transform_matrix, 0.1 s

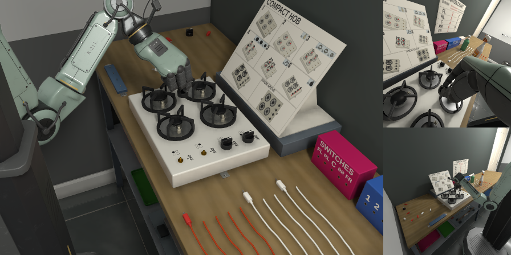R 246 -425 973, 13 -26 -96, -82 -57 4, 0, tips 20 44 148, 23 68 150, 8 54 76, -13 51 67. Base. Camera -621 -313 1559, 76 -12 -64, -15 -99 1
matrix: 0.558 -0.819 0.133 0.246 -0.778 -0.573 -0.260 -0.425 0.289 0.041 -0.956 0.973; gripper: 0.000; thumb: 0.020 0.044 0.148; index: 0.023 0.068 0.150; middle: 0.008 0.054 0.076; ring: -0.013 0.051 0.067
base: 0.000 0.000 0.000

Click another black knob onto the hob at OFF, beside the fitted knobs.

matrix: 0.458 -0.885 0.081 0.195 -0.845 -0.462 -0.271 -0.440 0.277 0.055 -0.959 0.970; thumb: 0.021 0.058 0.144; index: 0.024 0.054 0.145; middle: 0.008 0.053 0.076; ring: -0.013 0.051 0.068
